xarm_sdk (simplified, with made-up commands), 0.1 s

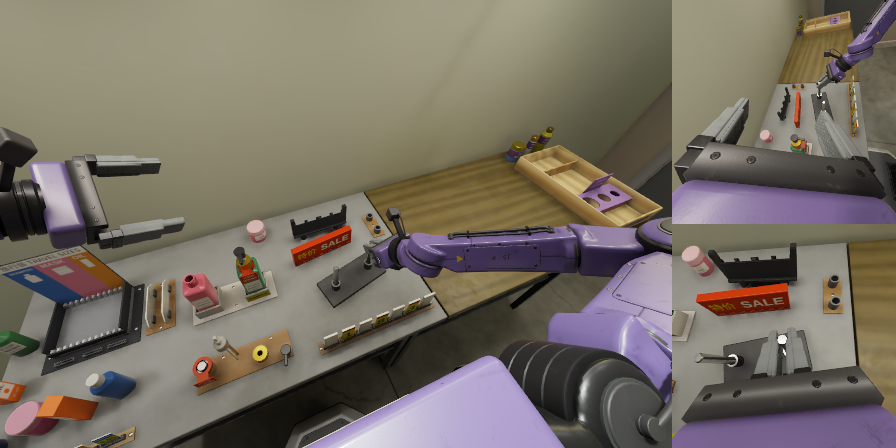R 471 -272 965, 69 15 -71, 21 -98 0, 12. L 486 106 1280, 33 -84 -44, -90 -14 -41, 94. Base. Camera 122 -29 1554, 60 -24 -76, -37 -93 0
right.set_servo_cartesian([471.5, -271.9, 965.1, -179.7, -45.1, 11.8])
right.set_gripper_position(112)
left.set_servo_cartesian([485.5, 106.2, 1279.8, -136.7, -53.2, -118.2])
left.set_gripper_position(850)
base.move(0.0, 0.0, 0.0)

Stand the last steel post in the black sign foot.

right.set_servo_cartesian([471.6, -272.0, 958.0, -179.7, -45.1, 11.8])
right.set_gripper_position(4)
left.set_servo_cartesian([485.4, 106.1, 1279.9, -136.9, -53.3, -118.0])
base.move(-0.1, 0.0, 0.0)
